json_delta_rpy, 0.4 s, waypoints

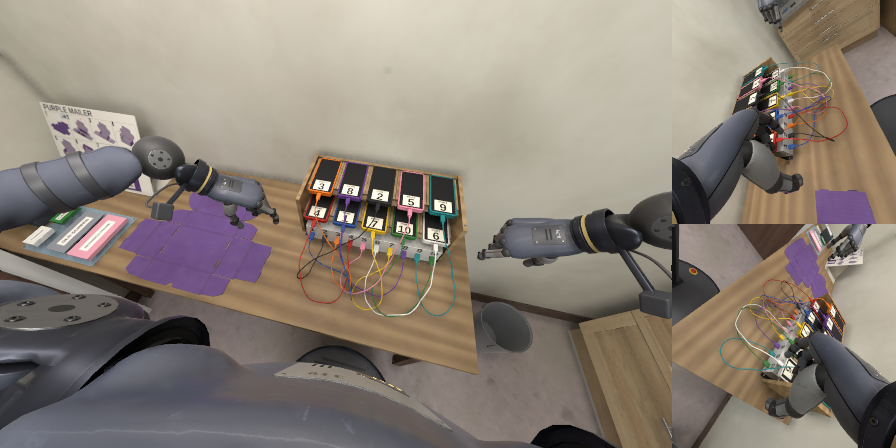R 409 -279 260, 24 -15 -96, 0 99 -15, 47, tips 15 4 123, 15 90 124, 6 44 74, -10 40 66, -21 39 60. L 379 275 250, 2 -5 -100, -35 94 -5, 47, tips 15 -4 124, 15 -89 124, 6 -43 74, -10 -41 66, -22 -39 59. Base. Head 14 55. Camera 120 17 691, 56 14 -82, 24 -97 0

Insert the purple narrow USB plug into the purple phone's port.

{"right": {"position": {"x": -3.5, "y": -15.9, "z": 1.3}, "rotation": {"roll": 0.9, "pitch": 3.2, "yaw": -0.5}, "thumb": {"thumb_x": 0.6, "thumb_y": 0.0, "thumb_z": -0.2}, "middle": {"middle_x": 0.0, "middle_y": 0.0, "middle_z": 0.1}, "ring": {"ring_x": 0.2, "ring_y": -0.7, "ring_z": -0.6}, "little": {"little_x": 0.1, "little_y": 0.3, "little_z": 0.2}}, "left": {"position": {"x": 0.4, "y": 0.2, "z": -0.1}, "thumb": {"thumb_x": 0.0, "thumb_y": 0.2, "thumb_z": -0.3}, "middle": {"middle_x": 0.0, "middle_y": -0.6, "middle_z": -0.1}, "ring": {"ring_x": 0.0, "ring_y": -0.1, "ring_z": -0.2}, "little": {"little_x": 0.2, "little_y": 0.0, "little_z": 0.0}}, "head": {"pan": 0.1, "tilt": 0.0}}
